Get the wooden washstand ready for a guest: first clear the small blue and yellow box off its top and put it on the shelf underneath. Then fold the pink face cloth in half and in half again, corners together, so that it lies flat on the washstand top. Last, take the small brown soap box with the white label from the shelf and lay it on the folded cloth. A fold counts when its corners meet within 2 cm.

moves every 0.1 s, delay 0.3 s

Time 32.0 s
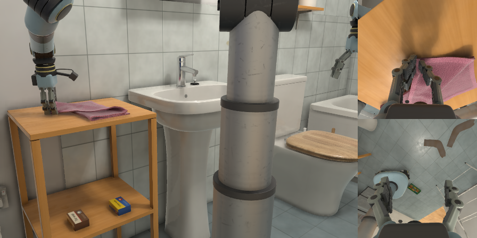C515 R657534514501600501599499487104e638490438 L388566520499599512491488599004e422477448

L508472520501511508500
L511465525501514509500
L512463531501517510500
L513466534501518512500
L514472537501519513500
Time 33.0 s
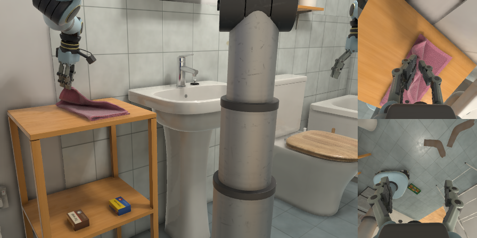C515 R657534514501600501599499487104e638490438 L399544547474594522544491590004e428480455

L515525537501520514500
L515529535501519513500
L513528529502516511500
L510522520502512508500
L506513510501507505500
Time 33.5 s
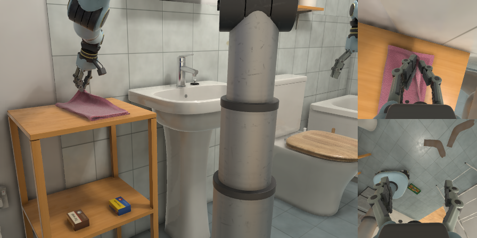C515 R657534514501600501599499487104e638490438 L405553564464587534570501572004e445482469

hold
hold
hold
hold
hold
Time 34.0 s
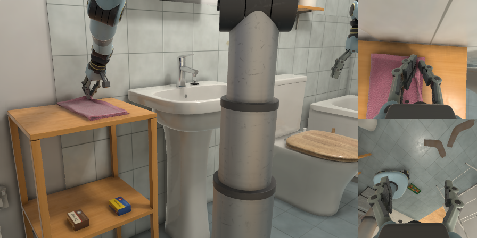C515 R657534514501600501599499487104e638490438 L408559569461583540577506563004e451479476

L502502501501499499500
L505504503503498498500
L507505504504497498500
L506504503503497499520
L504503502
hold
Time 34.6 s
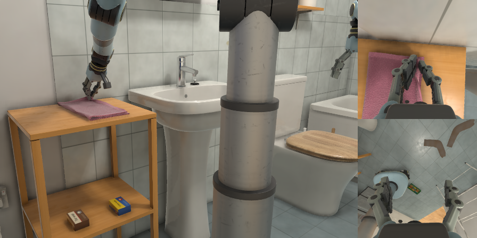C515 R657534514501600501599499487104e638490438 L410560570462583541575502566004e452479477

L500500500501500500500
hold
L502499501
L505498503
L507492505
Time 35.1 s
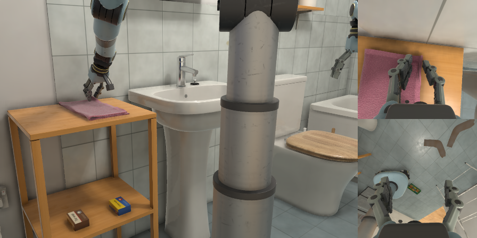C515 R657534514501600501599499487104e638490438 L411561571461582543574501567024e453479478

L506485505
L504477503
L502472500500500499511
L505479490499497497500
L509491478499493494500
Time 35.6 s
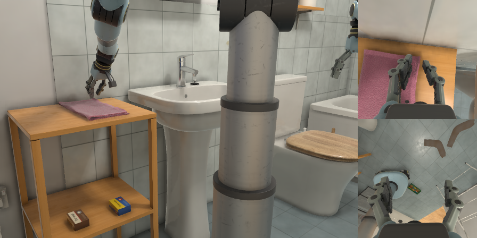C515 R657534514501600500599499487104e638490438 L413556573461582542574501567025e453481476

L515500463499489490500
L519501453499486486500
L522501446498484484500
L524501444498483484500
L524501444498483484500
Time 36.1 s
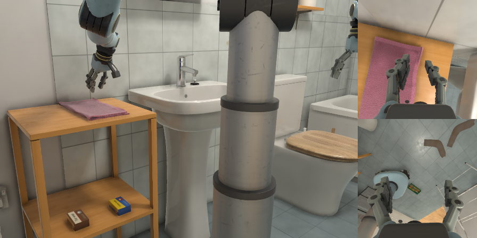C515 R657535514501600500599499487104e638490438 L419550560467587536564493576035e446489461

L524501444498483484500
L523501444498483483500
L524501444498482483500
L524501445497483484500
L523500448497484485500
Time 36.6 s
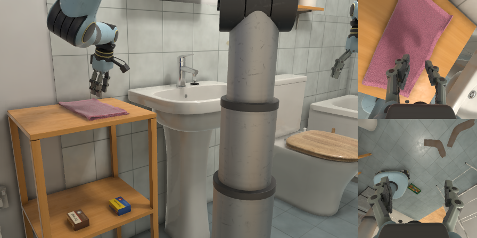C515 R657534514501600500599499487104e638490438 L432551530485595526533480592035e435491438

L519500457498487487500
L514500468499490489500
L507500482499494493500
hold
L500500499
